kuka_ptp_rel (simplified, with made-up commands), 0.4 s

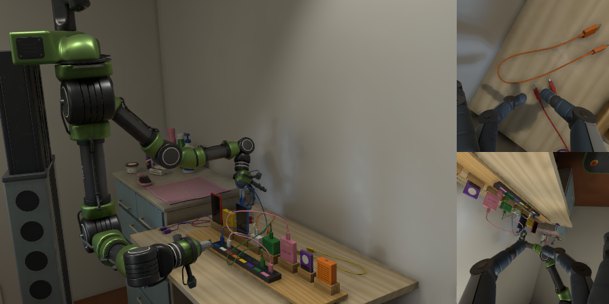R joints 74 -9 111 90 -105 159, 316 -357 205, 36 85 -39, -90 22 -37, 66, tips 0 -21 146, 12 103 128, -12 21 146. L joints 15 36 56 27 -114 29, 662 315 75, 26 -7 -96, -71 -69 -14, 64, tips 0 21 145, 12 -104 128, -12 -17 146. Torso joints 628. Base. Camera 147 -1555 748, 22 95 -23, 97 -23 -5

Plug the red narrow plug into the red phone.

R: GRIP(66.4)
L: PTP_REL {A1 0.32, A2 1.20, A3 -2.74, A4 -0.25, A5 0.21, A6 -0.47}
L: GRIP(63.9)
